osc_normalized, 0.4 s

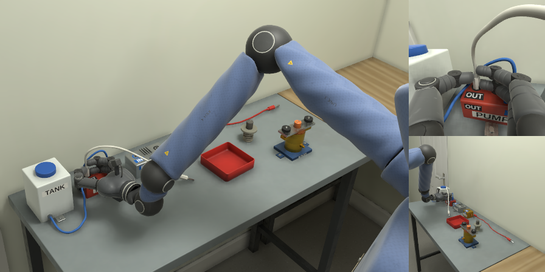R 986 71 82, 99 8 -10, 7 -99 -10, 5, tips 0 -17 158, 15 7 161, -15 15 160. Base. Camera -104 751 1072, 56 -61 -56, -70 -71 6

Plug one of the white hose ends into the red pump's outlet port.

[-0.289, -0.064, 0.073, 0.166, 0.144, -0.065, 0.63, 0.000, -0.128, 0.049, 0.000, 0.151, 0.039, 0.000, 0.118, 0.036, 0.000, 0.000, 0.000]
